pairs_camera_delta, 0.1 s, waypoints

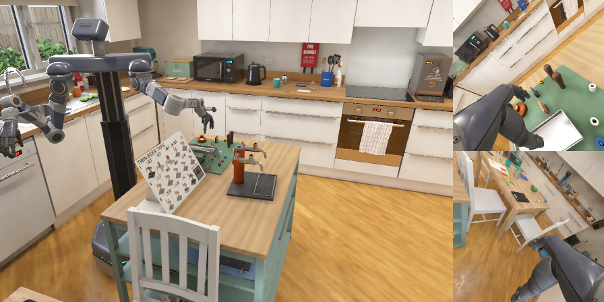R -1030 -8 1516, 0 91 42, 20 41 -89, 96, tips 15 -12 123, 21 106 124, 4 106 125, -13 107 122, -28 104 102. L -120 -144 2043, 0 91 41, -38 38 -84, 84, tips 15 2 124, 24 -96 126, 6 -96 125, -10 -41 66, -21 -39 60. Base. Camera 877, 0 -91 -42

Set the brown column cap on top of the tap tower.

R: position x=+0 y=+0 z=+0 | L: position x=-35 y=+1 z=+94 rotation rx=+0.3 ry=-8.0 rz=-4.0 grip=-1 thumb thumb_x=+0 thumb_y=+0 thumb_z=+0 index index_x=+0 index_y=+0 index_z=+0 middle middle_x=+0 middle_y=+0 middle_z=+0 ring ring_x=+0 ring_y=+0 ring_z=-1 little little_x=+0 little_y=+0 little_z=+0 | base forward=+0 left=+0 turn_left=+0.0
